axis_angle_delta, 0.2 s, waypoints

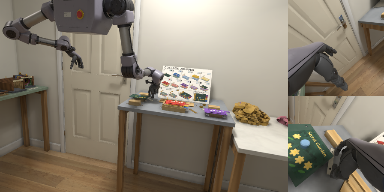R 490 -252 20, 1 1 -100, 83 55 1, 16, tips 16 25 108, 23 68 110, 5 44 74, -11 40 66, -27 38 60. L 291 342 216, 0 0 -100, -100 0 0, 96, tips 15 12 123, 26 -105 124, 5 -106 125, -16 -106 122, -40 -102 103. Base. Camera -895 -800 400, 89 39 -24, 42 -91 7

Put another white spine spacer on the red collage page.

right position: 0.0 0.0 -1.1; gripper: 1.6; thumb: 0.0 0.0 0.0; index: 0.0 0.0 0.0; middle: 0.0 0.0 0.0; ring: 0.0 0.0 -0.1; little: 0.0 0.0 0.0
base: 0.0 0.0 0.0
